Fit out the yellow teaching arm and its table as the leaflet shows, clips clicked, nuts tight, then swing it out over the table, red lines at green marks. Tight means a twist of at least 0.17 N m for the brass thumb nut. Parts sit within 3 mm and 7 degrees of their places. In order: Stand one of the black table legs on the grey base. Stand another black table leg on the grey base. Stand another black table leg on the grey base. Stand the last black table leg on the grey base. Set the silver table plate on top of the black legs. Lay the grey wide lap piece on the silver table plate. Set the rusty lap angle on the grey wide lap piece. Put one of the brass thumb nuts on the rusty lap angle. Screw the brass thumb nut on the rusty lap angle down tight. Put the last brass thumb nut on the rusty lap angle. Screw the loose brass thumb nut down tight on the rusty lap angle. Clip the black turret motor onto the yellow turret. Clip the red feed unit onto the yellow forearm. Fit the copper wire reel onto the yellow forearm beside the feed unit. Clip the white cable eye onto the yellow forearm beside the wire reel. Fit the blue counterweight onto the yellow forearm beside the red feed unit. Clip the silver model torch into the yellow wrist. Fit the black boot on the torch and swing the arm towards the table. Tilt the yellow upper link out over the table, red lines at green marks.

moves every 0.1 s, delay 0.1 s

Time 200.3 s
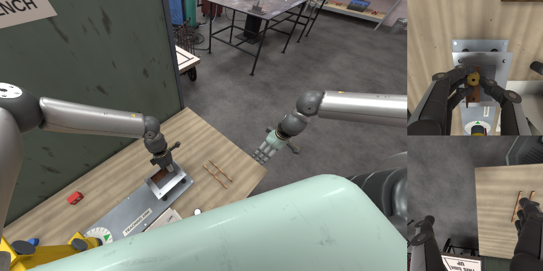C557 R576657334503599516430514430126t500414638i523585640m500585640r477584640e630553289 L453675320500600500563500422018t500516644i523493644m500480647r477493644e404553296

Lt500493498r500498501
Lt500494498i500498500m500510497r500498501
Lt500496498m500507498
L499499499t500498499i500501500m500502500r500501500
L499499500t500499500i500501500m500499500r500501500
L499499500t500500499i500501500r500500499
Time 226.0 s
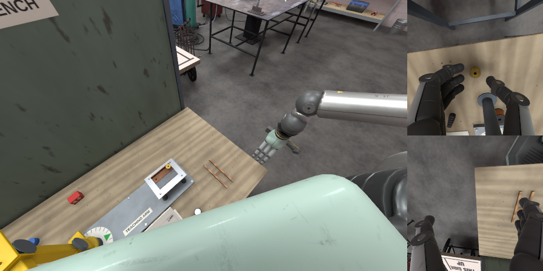C557 R576657335503599516430514430126t500414638i523585640m500585640r477584640e631553290 L321700168500600500448500585040t500530645i523472647m500472647r477472647e357563192

L501514499500499501500t500489500i500511500m500510500r500511500
L501512499t500498500i500504500m500504500r500504500
L501507499t500494498i500503499m500503499r500503499
Lt500488496i500505498m500506498r500505498
Lt500482493i500509497m500509497r500509497
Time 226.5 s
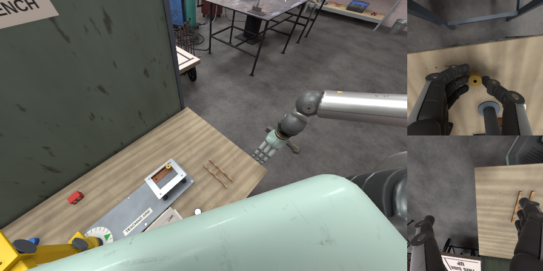C557 R576657335503599516430514430126t500414638i523585640m500585640r477584640e631553290 L321706168499600500447500585022t500520644i523481646m500481646r477482646e359571193

Lm500510497
Lt500488495m500513496
Lt500490497i500503500m500516495
L501494500t500491497m500517495r500502500
L501489500
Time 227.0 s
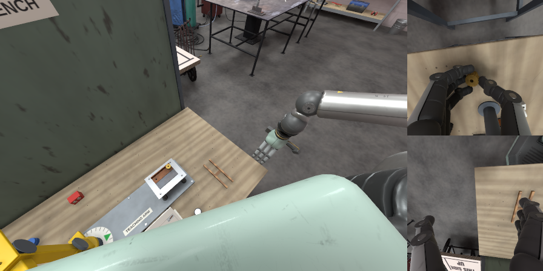C557 R576657335503599516430514430126t500414638i523585640m500585640r477584640e631553290 L321706168499600500447500585019t500514643i523490644m500478647r477490644e359571193

L501483499t500490496m500518494r500502500
L501479499
L501479499
L501482500
L501489500
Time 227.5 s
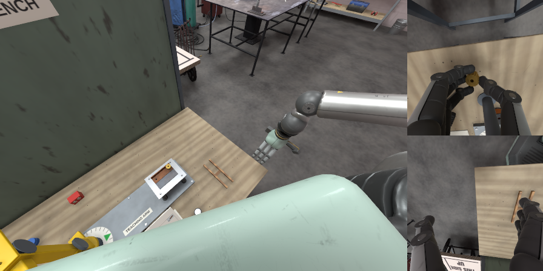C557 R576657335503599516430514430126t500414638i523585640m500585640r477584640e631553290 L321697168499600500447499585018t500514643i523491644m500478647r477492644e357561192

hold
L501499499
hold
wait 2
L487502503499498499500
L472506508498496498500
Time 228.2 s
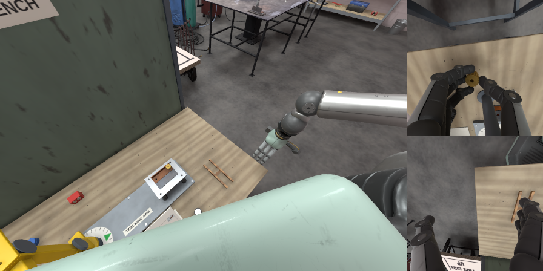C557 R576657335503599516430514430126t500414638i523585640m500585640r477584640e631553290 L321695168499600500447499585018t500514643i523491644m500478647r477492644e357558192

L462510519497493497500
L458511528495491496500t500490497i500501500m500519494
L463508540493488496500
L473502550493485496500e503538539
L487494559493482497500e501524544
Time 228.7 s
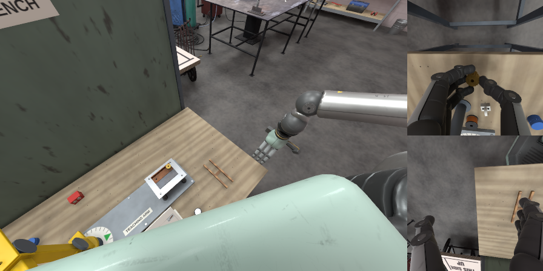C557 R576657335503599516430514430126t500414638i523585640m500585640r477584640e631553291 L302700180506600493436509576018t500515644i523491644m500479647r477492644e359576199

L498488562493482498500t500491497m500515496
L512485560494480498500t500493498i500499501m500514496r500499501
L519482557495480499500t500494498i500498501m500513496r500498501
L525481552495481500500t500495498i500498501r500498501
L529481550495481500500t500496499i500497501m500511497r500497501
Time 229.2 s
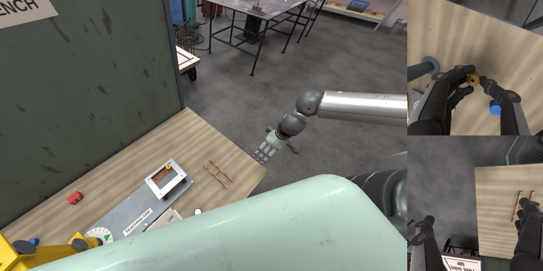C557 R576657335503599516430514430126t500414638i523585640m500585640r477584640e631553289 L302694212515598486414519547019t500516645i523491645m500479648r477491644e357578217

L533480549496481500500t500497499
L536479548497481501500m500510497r500498501
L537480545497482501500m500509497
L540480544498482501500i500499500m500509497
L541480542498482501500m500510497r500499500
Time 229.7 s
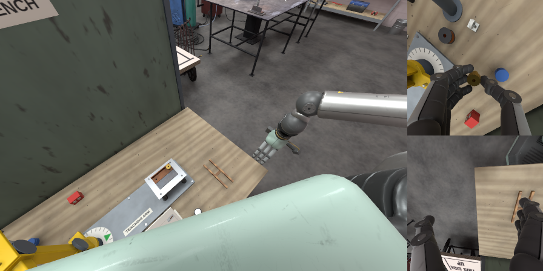C557 R576657335503599516430514430126t500414638i523585640m500585640r477584640e631553290 L320683239518597485403520512020t500517645i523488646m500480647r477488646e354565215

L542480541499482501500
L544481540499483501500t500495498
L545481538499483501500t500494498m500511497r500501500
L547482537500483501500t500493498i500501500
L548483535500483501500t500492497m500511496e499496507
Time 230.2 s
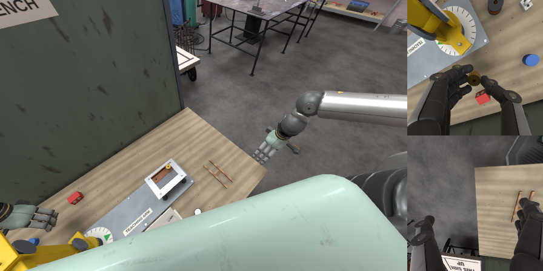C557 R576657335503599516430514430126t500414638i523585640m500585640r477584640e631553290 L344673262520597489404517479019t500518645i523487646m500481647r477488646e354561213

L548484534500484501500e499497512
L550484534500484502500t500493498m500509497
L551485531500484502500t500494498
L552486530501485501500i500499500
L553487529502485501500r500499500
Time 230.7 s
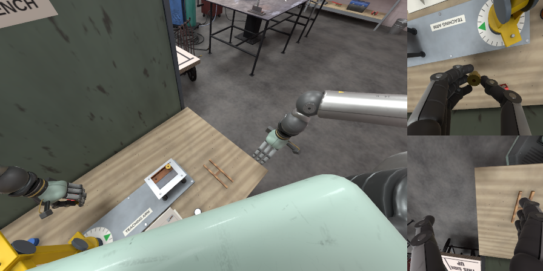C557 R576657335503599516430514430126t500414638i523585640m500585640r477584640e631553289 L370664281518598495414513450019t500518645i523488646m500480647r477489646e353560219

L553489527502485502500t500495498
L556490526502485501500m500510497
L555492524502486501500t500494498e506506535
L558495523503487502500t500492497i500501499m500511496r500501499
L559498521504487502500
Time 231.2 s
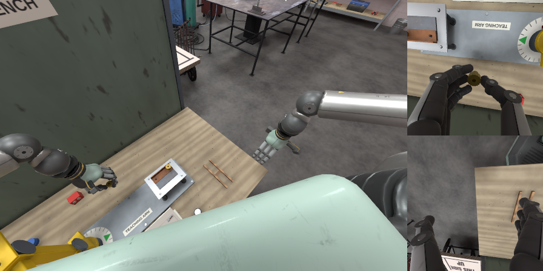C557 R576657335503599516430514430126t500414638i523585640m500585640r477584640e631553289 L400659296516599503430513429019t500518645i523487646m500481647r477488646e355564234

L558502516504487501500t500491497i500501500m500512496r500502500
L555506512503487501500t500490497i500502500r500502500
L548511508503489501500t500489496m500513496
L539515504502491501500t500490497m500512496e521516532
L525516500501495500500t500493497i500499500m500511496r500499500e515512520
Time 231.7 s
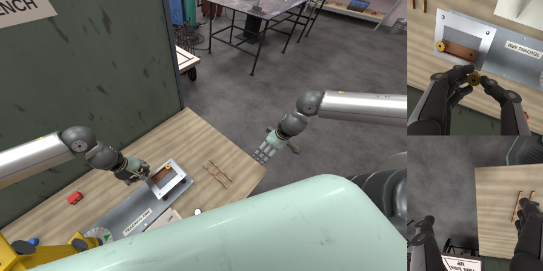C557 R576657334503599516430514430126t500414638i523585640m500585640r477584640e630553289 L431661305510599512448515416019t500517645i523490645m500480647r477490645e365573256

L513515499t500494498m500510496
L505511497t500496499i500498501m500510497r500498501
hold
Lt500495498m500511496
Lt500495498m500509497
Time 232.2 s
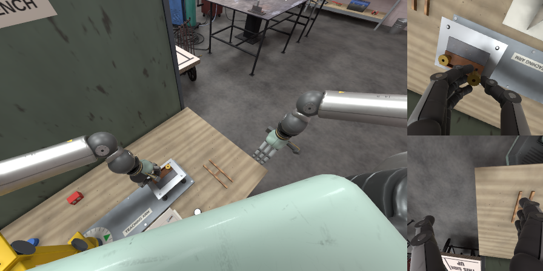C557 R576657334503599516430514430126t500414638i523585640m500585640r477584640e631553289 L439668305510599513452516414019t500517645i523488646m500480647r477489646e370578262

Li500499500m500508498r500499500
hold
L499499499m500509497
Lt500494498m500510497
Li500501500m500511497r500501500
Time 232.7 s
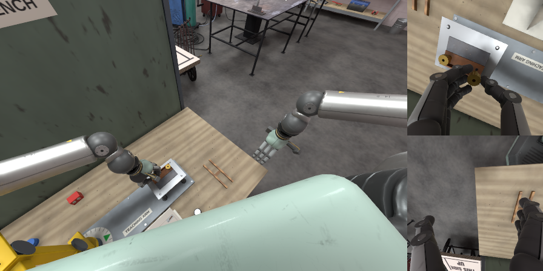C557 R576657334503599516430514430126t500414638i523585640m500585640r477584640e631553289 L438668305510599513452516414020t500518645i523487646m500480647r477488646e369578261

L499499499t500493498
hold
Lm500509497
Lt500495498i500499500r500499500
Lm500508497
Lt500496499m500508498
Lt500495498m500509497
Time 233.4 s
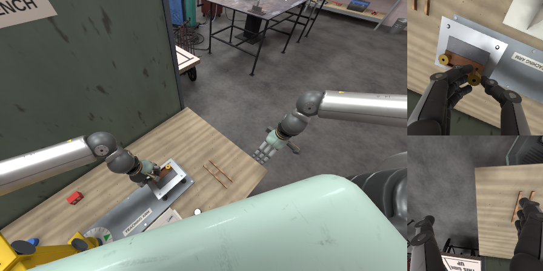C557 R576657334503599516430514430126t500414638i523585640m500585640r477584640e631553289 L438668305510599513452516414020t500518645i523487646m500481647r477488646e369578261

Lt500494498m500510497
hold
Lt500493498i500501500r500501500
L499502499499500502500
L500507501495500505500
L500511503493500506500t500494498m500509497e518497527
L500511502t500495498i500499500m500508497r500499500e513495519
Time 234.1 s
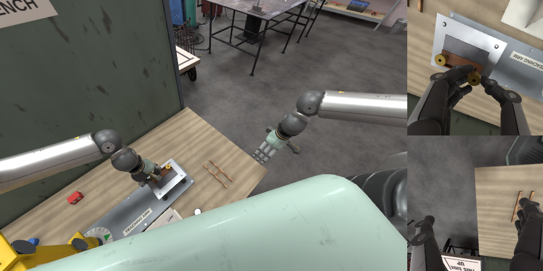C557 R576657335503599516430514430126t500414638i523585640m500585640r477584640e631553289 L438670306505600508451510413019t500518645i523488646m500481647r477488646e372578265

L499509500m500508498e506497508
L499506498500500500500t500496499
L499504498500500500500t500495498m500509497
L499503498t500494498m500510497
L500503499
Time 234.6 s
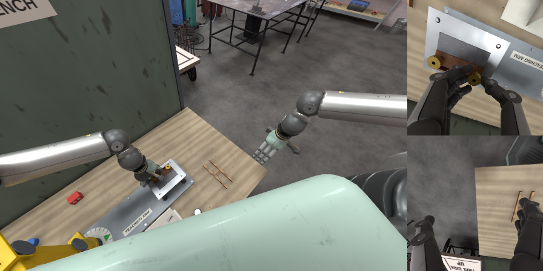C557 R576657334503599516430514430126t500414638i523585640m500585640r477584640e631553289 L438674306503600506451506413020t500518645i523487646m500481647r477487646e375577270

L500503499i500501500r500501500
L500502499500503500500
L499501499500511500500
L498501499500523500500m500509497
L498501499500538500500
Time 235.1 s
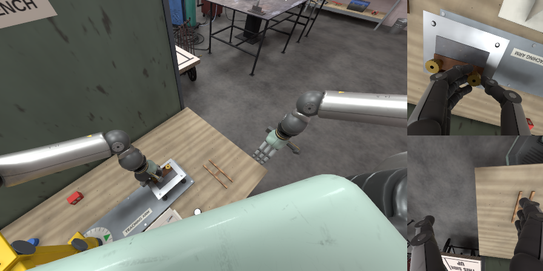C557 R576657334503599516430514430126t500414638i523585640m500585640r477584640e630553289 L438675306503600505441506420019t500518645i523488646m500481647r477488646e375578270

L499501500500549500500t500495498i500499500r500499500e500490505
L499501500501554500500
L499501500501554500500m500510497
L500501500500554500500t500493498i500501500m500511497r500501500
L500500501500553500500t500490497i500503499m500512496r500503499
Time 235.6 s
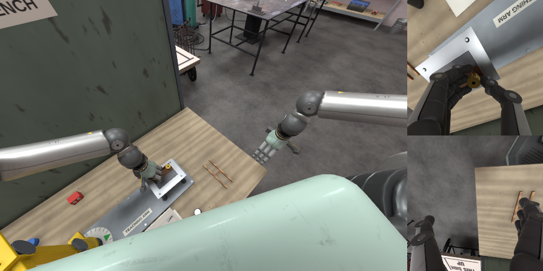C557 R576657334503599516430514430126t500414638i523585640m500585640r477584640e630553289 L438676307506600501400506499019t500517645i523487646m500481647r477488646e376574272

L500500502501554499500
L501499503501554499500t500492498m500507498r500503499
L502499503501554500500t500496499i500499500m500503499r500503499
L504500502501554500500t500499500i500498501m500501500r500502499
L505500501500554499500t500501500i500497501m500500501r500502499e513490515
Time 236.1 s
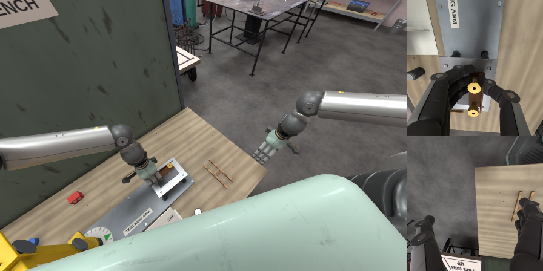C557 R576657335503599516430514430126t500414638i523585640m500585640r477584640e631553289 L438676307503600495445505583007t500512643i523489645m500488645r477485647e380570278

L507500501500555499500t500504501m500498501e514488516
L508500502501554499500t500504502m500499501r500501500e513489514
L509499501501555498500t500508504i500498501m500498501r500498501e513489513
L510499500501556498500t500511505r500498501
L511499499501554499500t500515506m500499500
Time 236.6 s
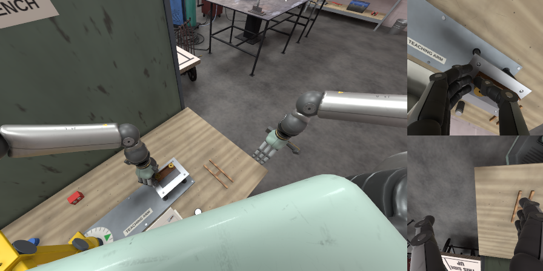C557 R577657334503599516430514430126t500414638i523585640m500585640r477584640e631553289 L437676307497600495541506591002t500506641i523486646m500486647r477486646e385563284

L509501495500555500500t500515506
L509501493500555499500t500516505
L508502491499555499500t500517506
L506502489499555499500t500517505e503504501
L502503488499554500500t500516505e496506497
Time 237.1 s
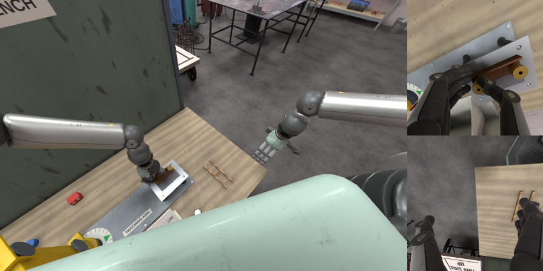C557 R576657334503599516430514430126t500414638i523585640m500585640r477584640e631553288 L439675308494600500599506513013t500516645i523486647m500485646r477486647e389557287

L499501493500552500500t500508502e500498500
L498501495500549500500t500499500m500504499e501491502
L499501498500538499500t500492498m500505499e501490502
L500500499500519499500t500490497
L501500498t500491497m500505499
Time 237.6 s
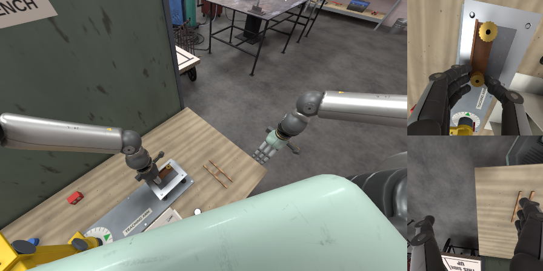C557 R576657334503599516430514430126t500414638i523585640m500585640r477584640e631553289 L439676306495600504576506435023t500524647i523484647m500483647r477486647e389555288

Lt500491497i500502499m500506499
Lt500491497i500503499m500507498
Lt500490497i500504499m500508498
Lt500490497m500509498
Lt500489496i500505498m500510497
Lt500488496i500506498m500511497
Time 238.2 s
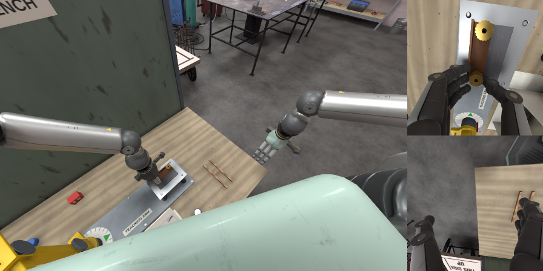C557 R576657334503599516430514430126t500414638i523585640m500585640r477584640e631553289 L439676306495600505575507434022t500521646i523482648m500481648r477486647e389554288

Lt500488496i500507498m500512497
Lt500487495m500513496
Lt500486495i500508497
L500500499498500498500t500490495i500505497m500510496r500496500
L500498500496500496500t500494495i500501497m500507496r500493500
L499496502495499496500t500498496i500497497m500502496r500490500
L499496502497499497500t500499496i500496498m500501496
